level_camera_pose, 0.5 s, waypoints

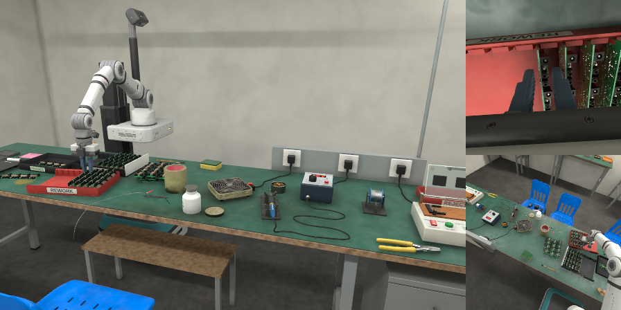R -655 516 1422, 0 100 -1, 99 0 -12, 20. Base. Camera 569, 0 30 95, 100 0 0
R336629606500600499599500488020 B500500500

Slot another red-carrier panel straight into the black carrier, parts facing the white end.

R336629606500600499599500488002
